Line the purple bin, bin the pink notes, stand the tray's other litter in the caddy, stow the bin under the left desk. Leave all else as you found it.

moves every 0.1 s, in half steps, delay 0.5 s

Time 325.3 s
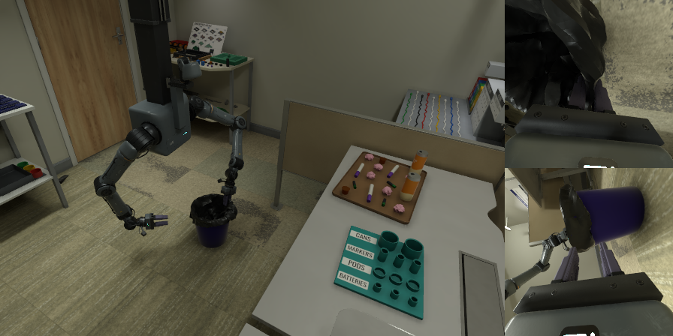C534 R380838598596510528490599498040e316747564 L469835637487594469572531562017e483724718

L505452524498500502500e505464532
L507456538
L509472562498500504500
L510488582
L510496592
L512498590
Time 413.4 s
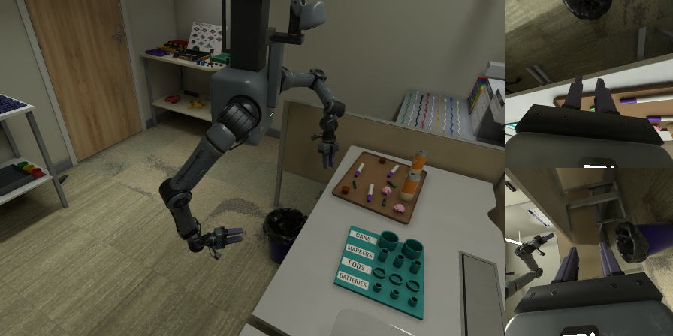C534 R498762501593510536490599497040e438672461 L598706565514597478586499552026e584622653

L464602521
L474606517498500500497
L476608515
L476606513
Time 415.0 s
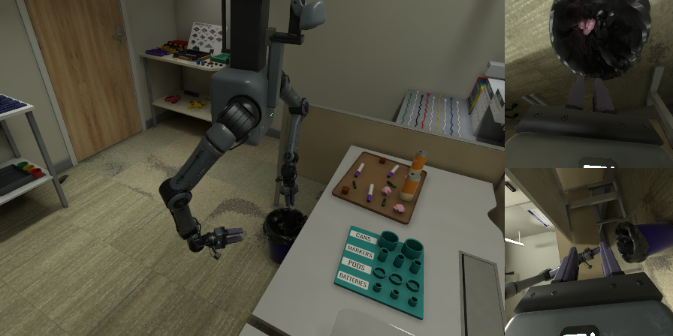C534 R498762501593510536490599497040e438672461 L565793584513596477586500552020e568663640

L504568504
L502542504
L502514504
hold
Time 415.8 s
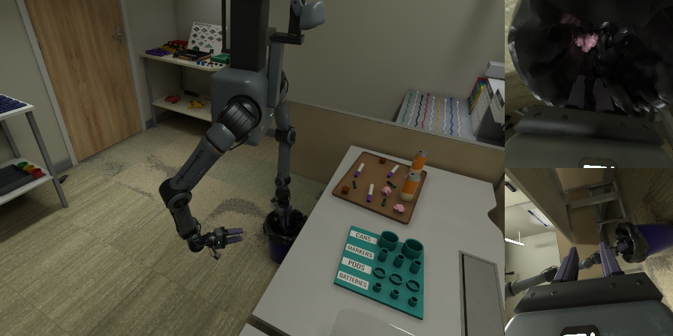C534 R498762500593510536490599497040e438672461 L563828584513596477586501552020e551685610

hold
L500500500
hold
hold
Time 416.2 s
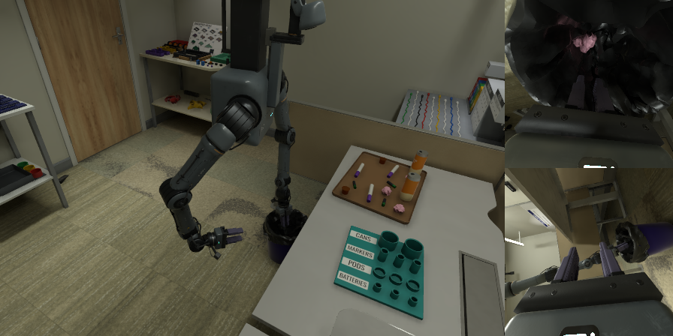C534 R498762501593510536490599497040e438672461 L563828585513596477585500552020e551685611

hold
L500472500
L500440500
L506424506502500500540
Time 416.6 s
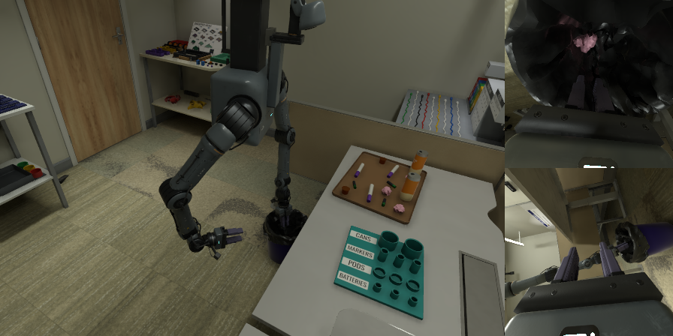C534 R498762501593510536491599497040e438672461 L563828585514596477586500552020e551685611

L508414502500502500540e554440577
L510402492498502500540e552434573
L514396488500500500540e544432569
L518394490500500500536e535432561
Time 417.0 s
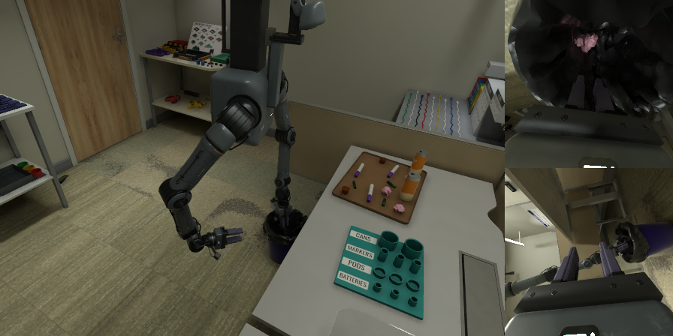C534 R498762500593510536490599496040e438672461 L563824584513596477585500552020e557681619

L520396490e527434555
L522396489e521436552
L522396487e515436548
L522398485e511438544
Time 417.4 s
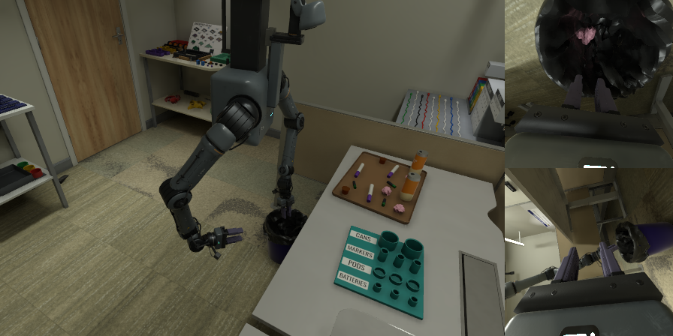C534 R498762501593510536491599497040e438672461 L565804584514597478586500551041e567667635

L520398488e507440538
L520396488e505440536
L522396487
L524398487
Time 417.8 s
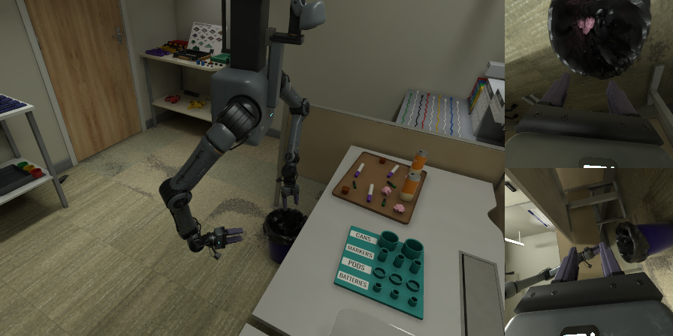C534 R498762501593510536491599497040e438672461 L569781581514597478586500551070e572652647

L522396487
L522396487
L528398485
L534402483
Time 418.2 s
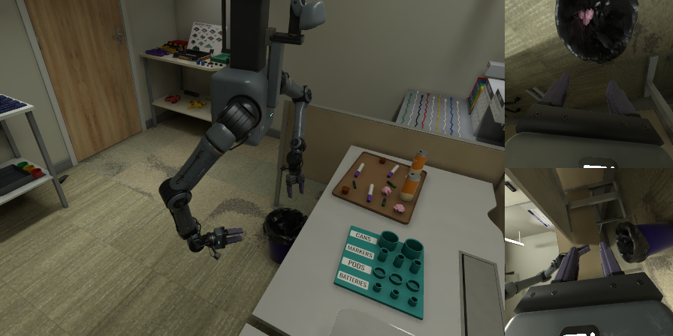C534 R498762501593510536491599497040e438672461 L573758579514597478586500551070e573639655

L541406477e528468489
L549410473e537472477
L559418467e545476471
L567426462
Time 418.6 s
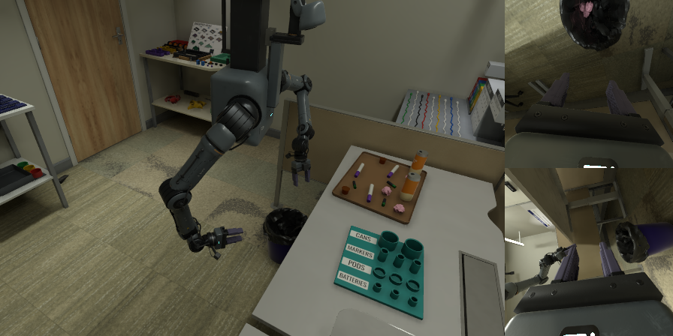C534 R498762501593510536491599497040e438672461 L577738576514596477586500551070e572631659

L575436458
L581446456
L585456452
L587466450
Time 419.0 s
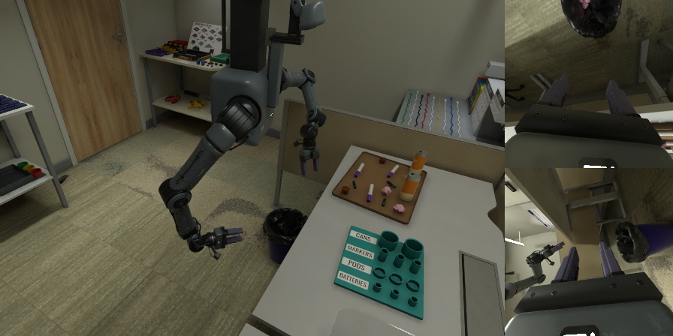C534 R498762501593510536490599497040e438672461 L587715571514596477586500551070e580622657

L589474448
L591478448e545488439
L591480450
L593482450
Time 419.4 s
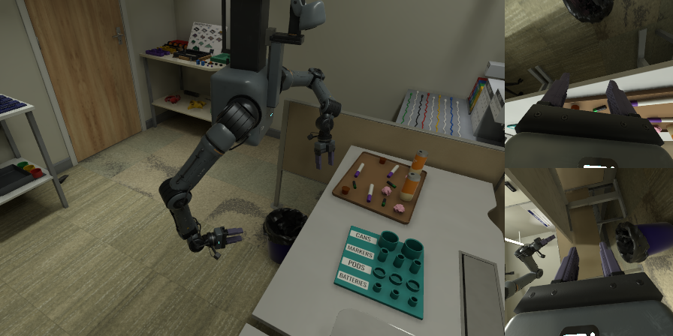C534 R498762501593510536491599497040e438672461 L604701561514597478586500551070e590620647

L591484448
L591486448
L591492448
L591498450e528486419
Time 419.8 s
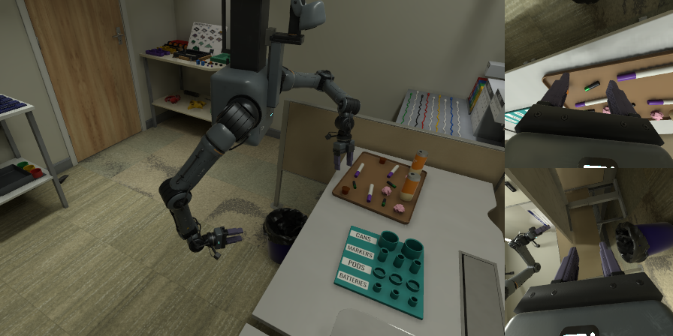C534 R498762501593510536490599497040e438672461 L623696550513597478586500551070e600618634

L593502450
L589508452
L565516464
L538522479
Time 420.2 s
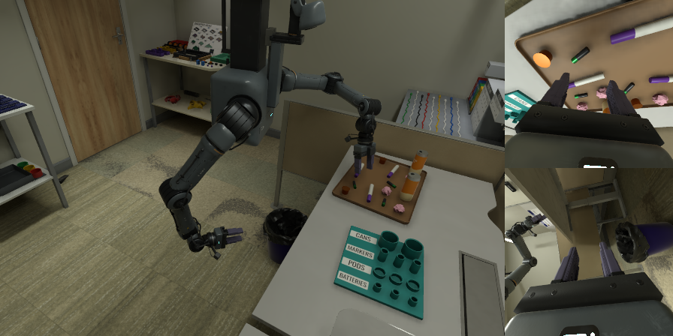C534 R498762501593510536490599497040e438672461 L643692538513597478586500551070e607617618

L516522494
L504516500
L500508502
L500502500
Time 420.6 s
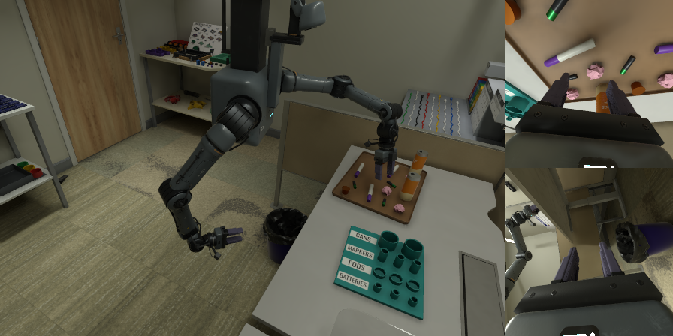C534 R498762501593510536491599497040e437672461 L662693527513597478586500551070e611615600

hold
hold
hold
hold
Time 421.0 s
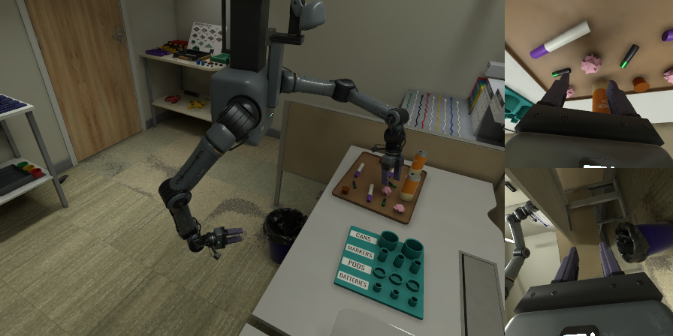C534 R498762501593510536490599497040e437672461 L666697526513597478586500551070e611617597

L502500502
hold
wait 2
L500530504
L500560506502498500500
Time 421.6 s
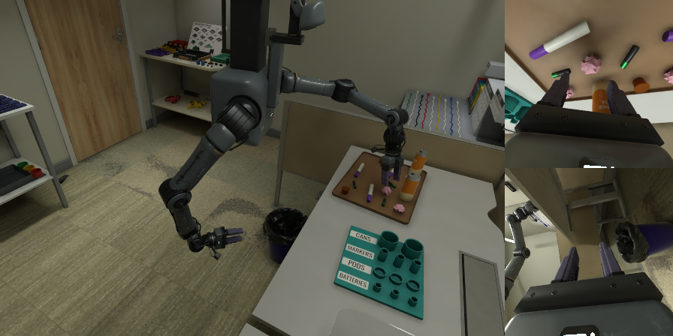C534 R498762501593510536490599497040e437672461 L666697526514597478586500551070e611617597

L496566504
L498550500
L500534502
L502518500
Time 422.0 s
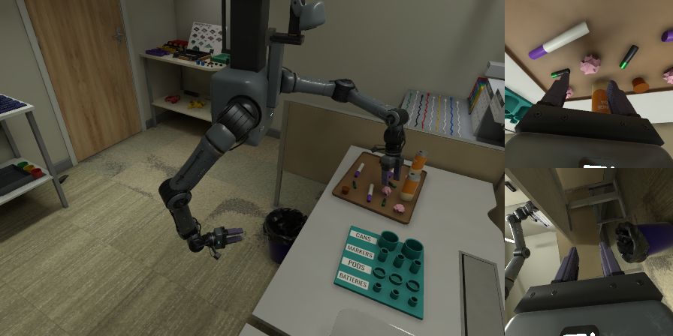C534 R498762501593510536491599497040e437672461 L666699526514596478586500551070e611618597

L500508500
L500502500
L500500500500500500494
hold
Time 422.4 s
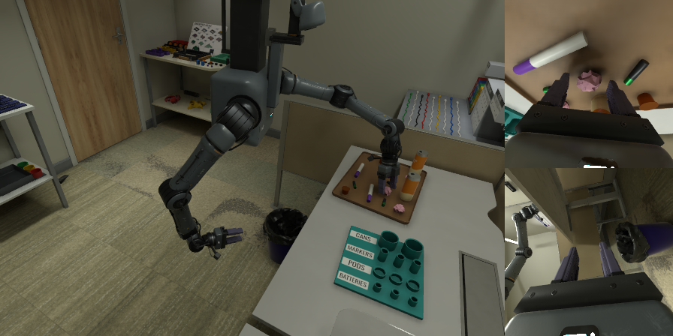C534 R498762501593510536490599497040e437672461 L666711527514597479585499552070e610624595

hold
hold
L500500500500500500494
hold
L500500500500500500494
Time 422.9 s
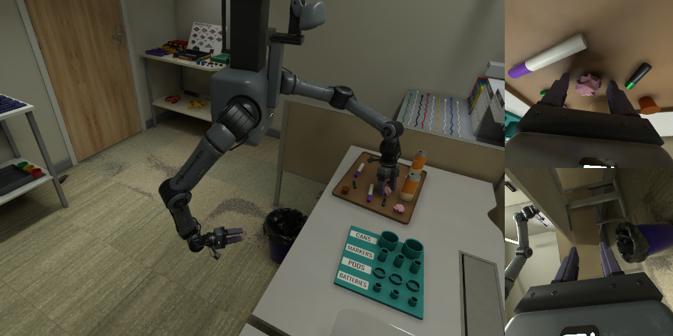C534 R498762501593510536490599497040e437672461 L666712527514597479585499552070e610624595

hold
L500500500500500500494
hold
L500500500500500500494
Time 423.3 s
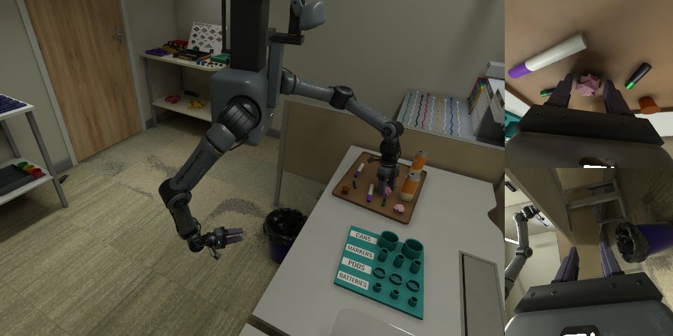C534 R498762501593510536490599497040e437672461 L666712527514597479585499552058e610624595

hold
L500500500500500500494
hold
L500500500500500500494
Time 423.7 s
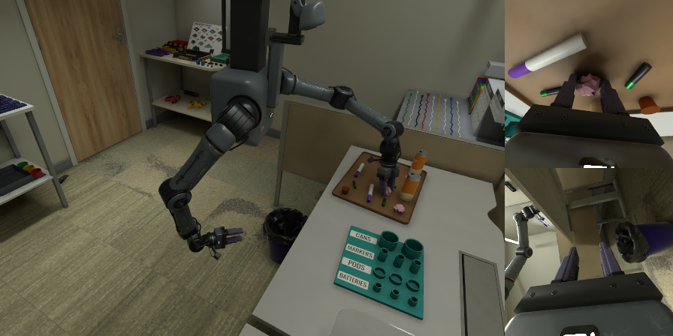C534 R498762501593510536490599497040e437672461 L666712527514597479585499552046e610624595

hold
L500500500500500500494
L498494502
L482464510
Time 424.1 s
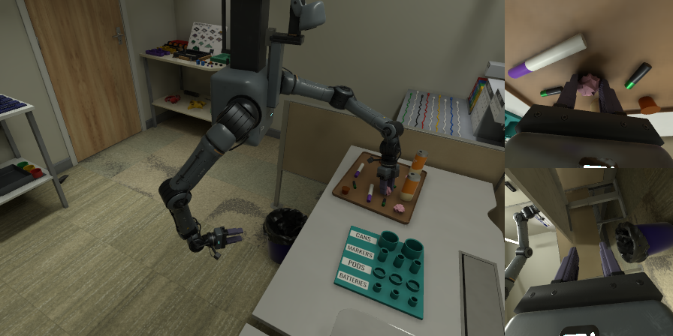C534 R498762501593510536490599497040e437672461 L666712527514597479585499552039e610624595

L461432523500500500494
L437434538e494470584
L419454548e486480590
L407476552e478492591
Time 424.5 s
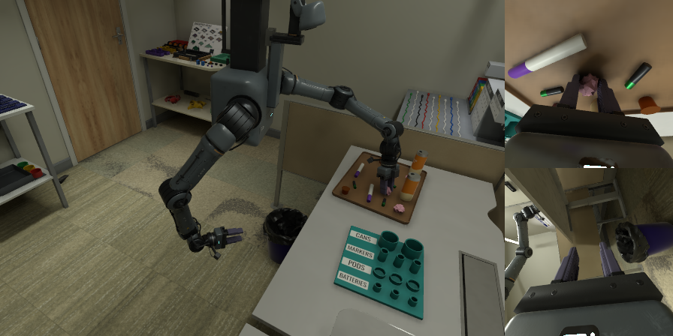C534 R498762501593510536490599497040e437672461 L666712527514597479585499552035e610624595

L401490554498500502494e472502587
L401500554e468504581
L401506554e466500575
L401510554500500502504e464500569
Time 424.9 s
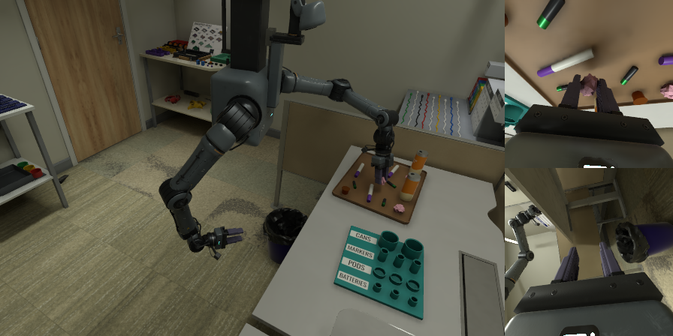C534 R498762501593510536491599497040e438672461 L653699534514597479585499552032e608619612

L403514554
L403516554
L403518554
L405524552
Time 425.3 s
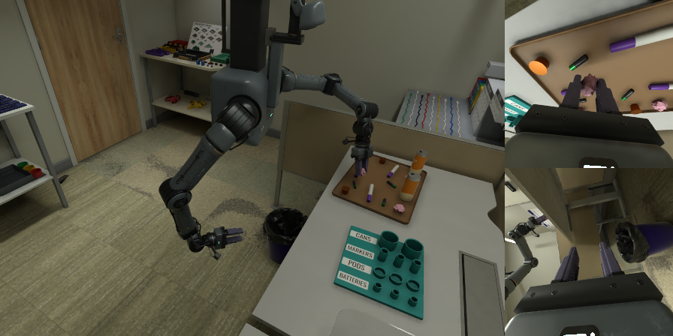C534 R498762501593510536490599497040e438672461 L632698546514596478585499552030e601619630

L409534550
L413546548
L417556546
L427568540
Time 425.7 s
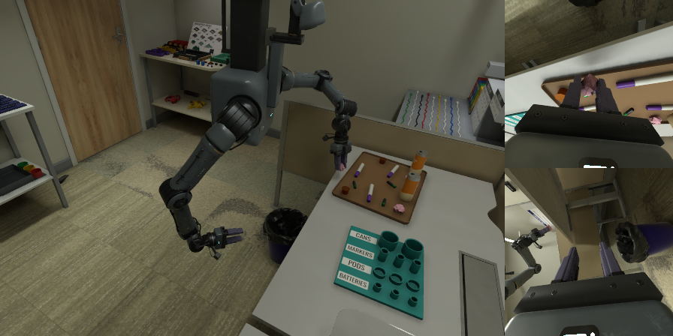C534 R498762501593510536490599497040e438672461 L611701558514597478585500552029e592620645

L435580536
L447590529e468518519
L455596525
L464600521
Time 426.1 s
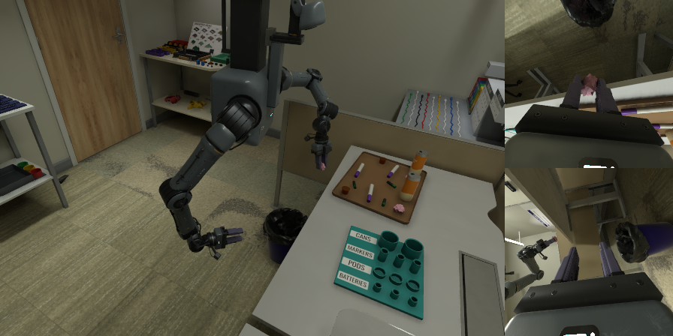C534 R498762501593510536490599497040e438672461 L592711569513597478585500552029e581623656

L470604517
L476606513
L476608513
L478606511e503556470
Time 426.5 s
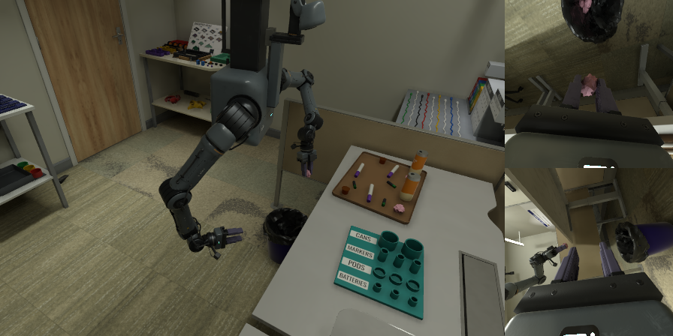C534 R498762501593510536490599497040e438672461 L579730576513597478585500552029e573627660

L478606511e503558464
L478606511e497560462
L476606513e493562460
L476606513e489564456
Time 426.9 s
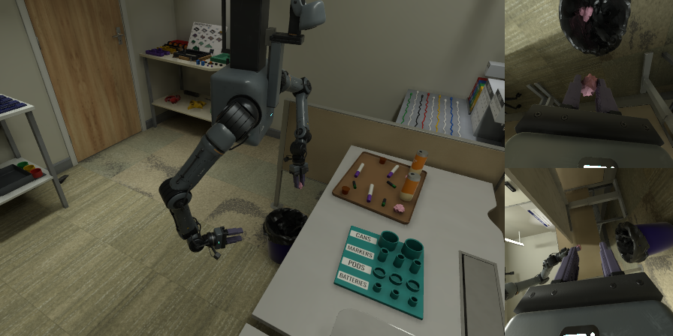C534 R498762501593510536490599497040e438672461 L573753579513597478585500552029e572638657

L476606513e483566452
L480606510e479566446
L482606508e473568441
L488606506500500500500e466568433
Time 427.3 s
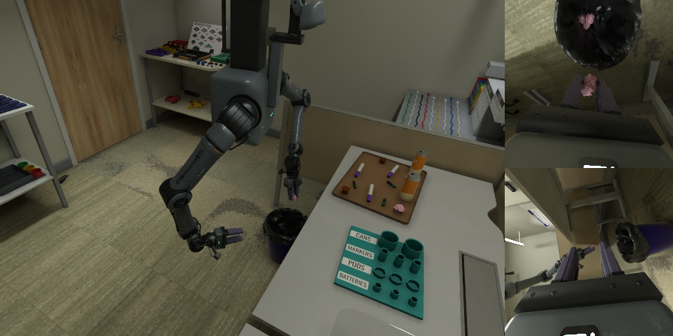C534 R498762501593510536490599497040e438672461 L568777582513597478585500552029e571652648

L492606504e458570423
L498596502
L500582502
L502568504
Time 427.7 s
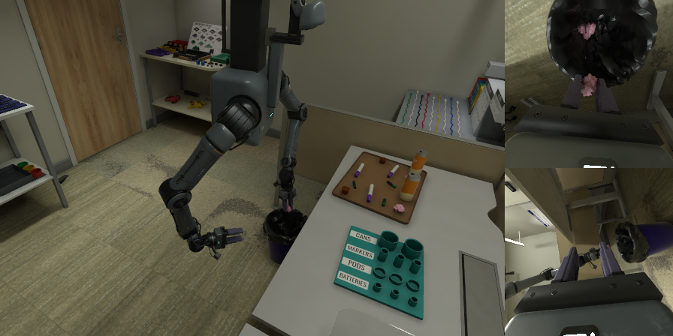C534 R498762501593510536490599497040e438672461 L564801584513597478585500552029e567667636

L502538504
hold
L504500506
hold
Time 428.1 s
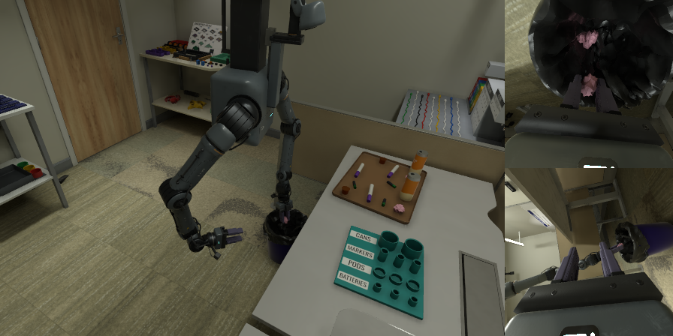C534 R498762501593510536490599497040e438672461 L562822584513596477585501552029e556681619

hold
L498500498500500500531
L500500500
hold
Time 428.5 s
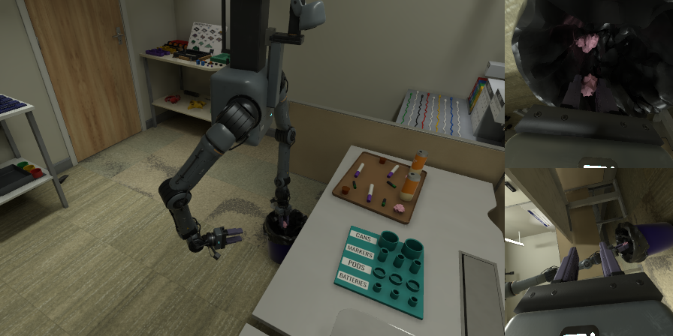C534 R498762501593510536490599497040e438672461 L563827584513597478585500552029e551685612

hold
hold
hold
hold
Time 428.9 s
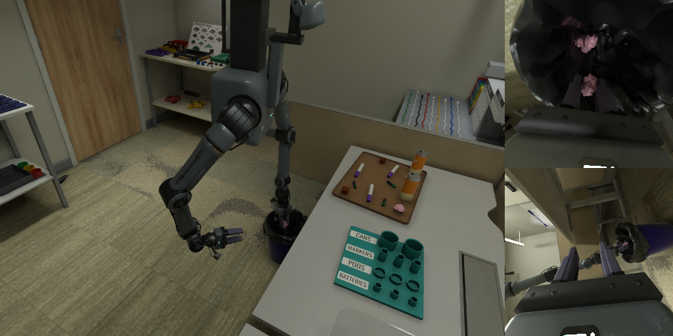C534 R498762501593510536490599497040e438672461 L562827584513597478585500552029e551685612

hold
L500494500
L500466500
L500436500
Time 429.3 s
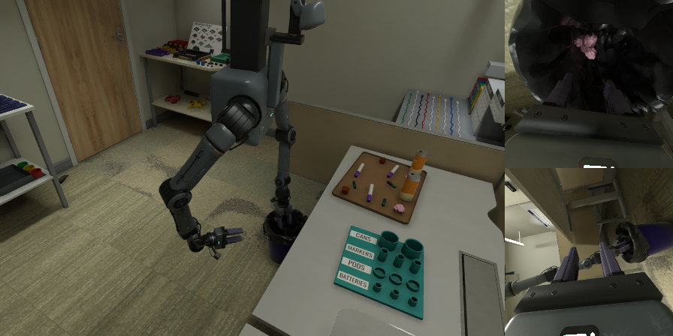C534 R498762501593510536490599497040e438672461 L563827585513597478585500552060e552685612

L506420504500500500510e556444579
L508406498498500500500e554438575
L512396490496500498500e546432575
L516394484494500498500e536432569
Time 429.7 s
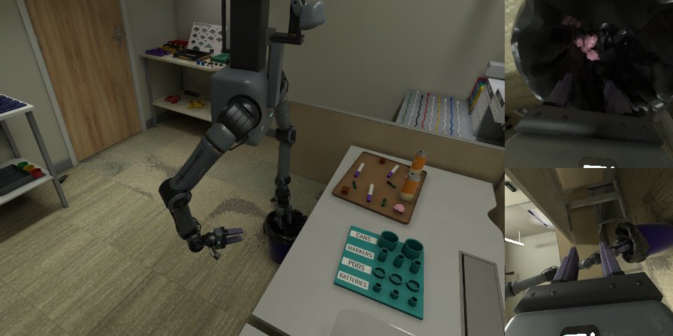C534 R498762500593510536490599497040e438672461 L562824584513597478585500552060e554683617

L518392482494500498500e527434561
L520392482494500496500e519434556
L520394484494502496500e513436552
L520394484494502496500e509436550
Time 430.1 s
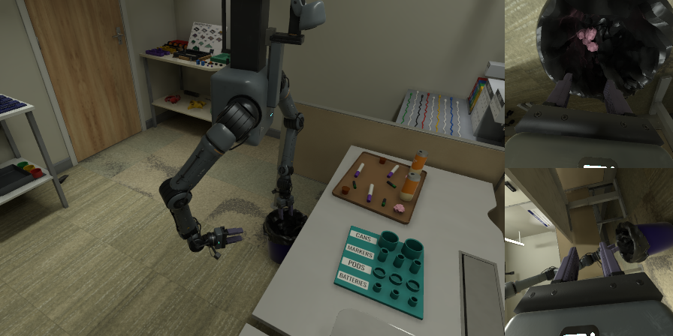C534 R498762501593510536491599497040e438672461 L564804584514596477585500552060e566669634

L522392481494500496500e505436546
L522394481494500496500
L522394481494500496500
L520394482494500498500
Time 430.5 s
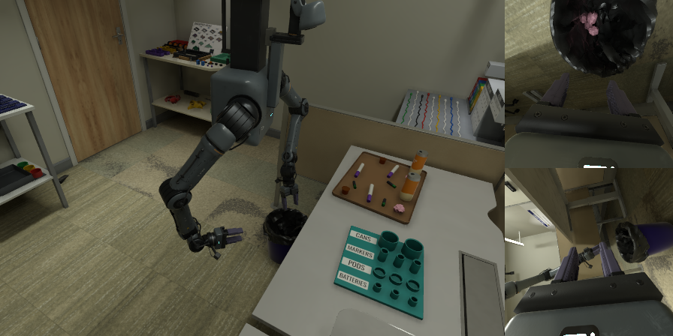C534 R498762501593510536491599497040e438672461 L568780580516595473585500552070e570654647

L520394482494500498500
L524394481494500496500
L526396479494500496500
L529398473494500496500
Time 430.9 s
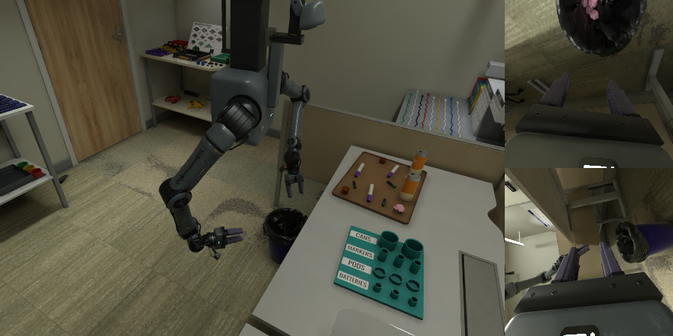C534 R498762501593510536491599497040e438672461 L572756576519593469586500552070e570641656

L537402467
L545408461496500498500
L555414455496500498500e538480483
L561426449496500498500e553488469
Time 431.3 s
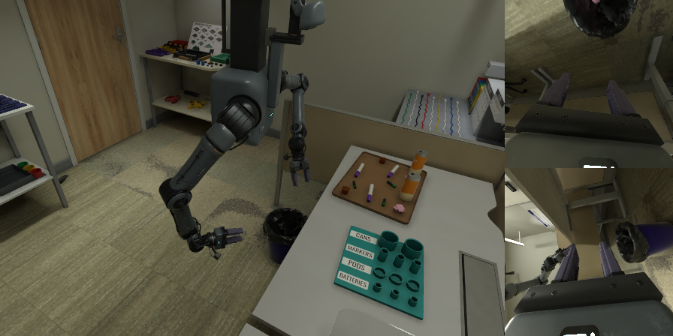C534 R498762501593510536491599497040e438672461 L577733572521591465585500552070e567628663

L569436442496500498500
L575448438498500498500
L576458434498500498500
L580468430
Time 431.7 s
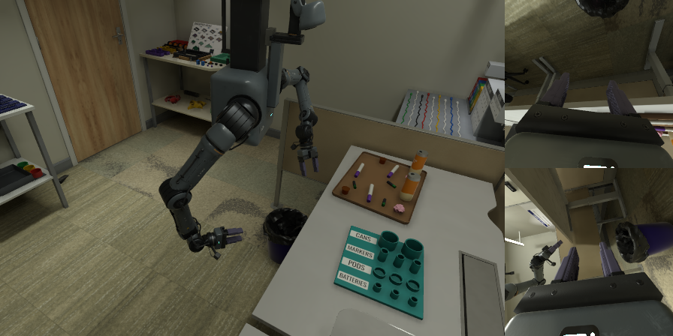C534 R498762501593510536491599497040e438672461 L586712564523590462585500552070e571622663

L582476430
L582478430e558496429
L582480430498500498500e550492431
L582482430
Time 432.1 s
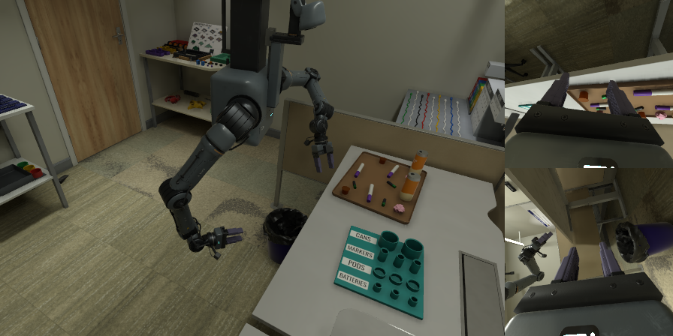C534 R498762501593510536491599497040e438672461 L602700551524588460586500552070e585622652

L582484430
L582484430
L582486430498500498500
L582490428e528494423
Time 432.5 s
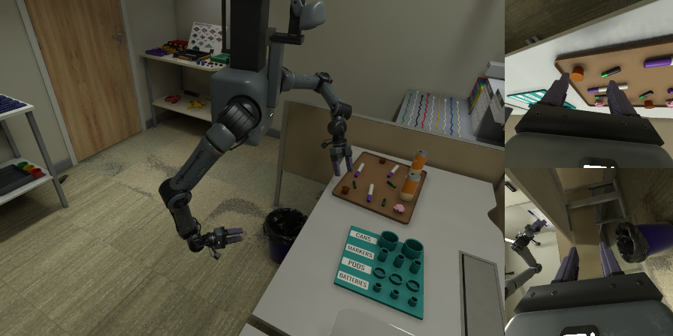C534 R498762501593510536490599497040e438672461 L618696537524588459586500552070e595622641

L582494430e526490415
L584496428e522490409
L582500430
L582504430498500498500
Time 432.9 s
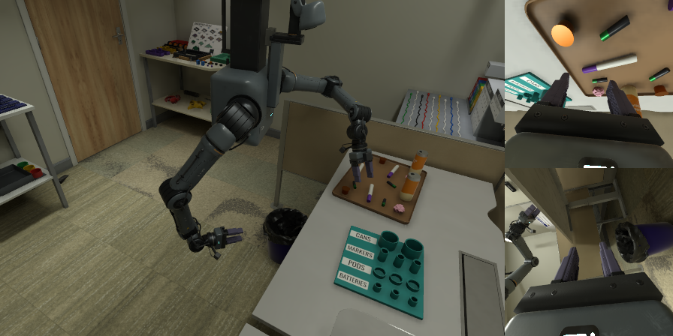C534 R498762501593510536490599497040e438672461 L636692521525588458586501552070e604621624

L576510436
L553518457
L529522477
L514520494
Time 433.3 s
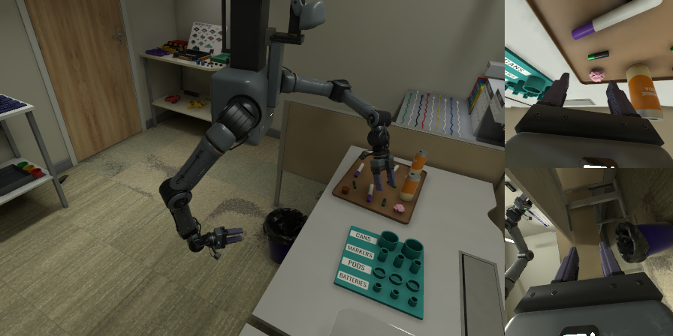C534 R498762501593510536491599497040e438672461 L657691504525587458586501552070e610620600

L504514500
hold
hold
hold
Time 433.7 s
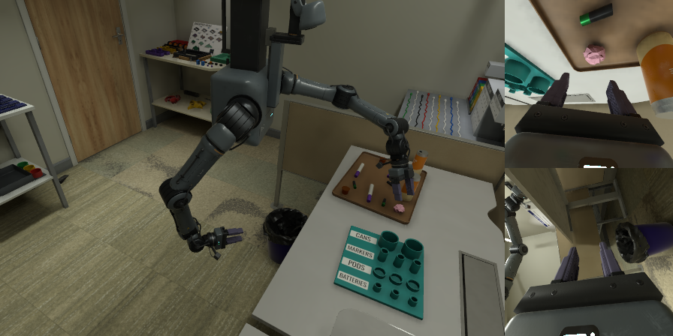C534 R498762500593510536491599497040e438672461 L669694493525587457586501551070e610621583

L498532506500500498500
L494562512
L494566510
L498550502
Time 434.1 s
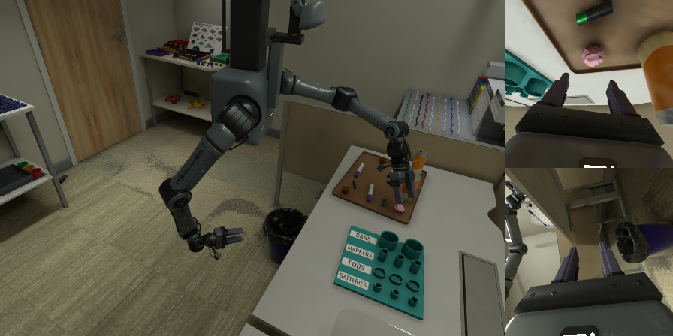C534 R498762501593510536490599497040e438672461 L669696493525587457586501551070e610621582

L500534498
L502520500
hold
hold
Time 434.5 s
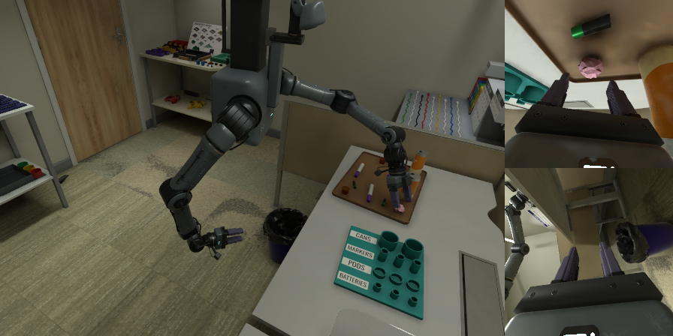C534 R498762501593510536490599497040e438672461 L668706495526587457586500552070e608627583

L500500500500500500494
hold
hold
hold
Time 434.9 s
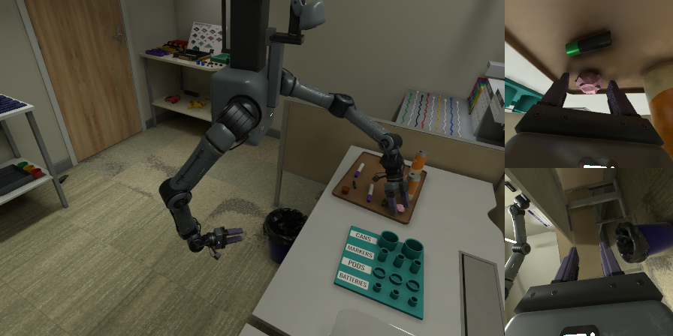C534 R498762501593510536490599497040e438672461 L668711495526586457586500551070e608630582

hold
L500500500500500500494
hold
L500500500500500500494
hold
L500500500500500500494
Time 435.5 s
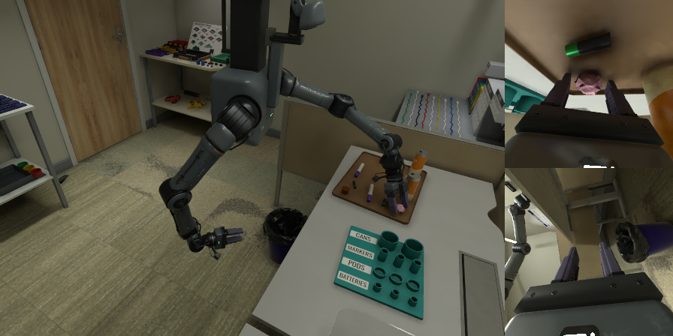C534 R498762501593510536490599497040e438672461 L668711495526586457586500551064e608630582

hold
L500500500500500500494
hold
L500500500500500500494
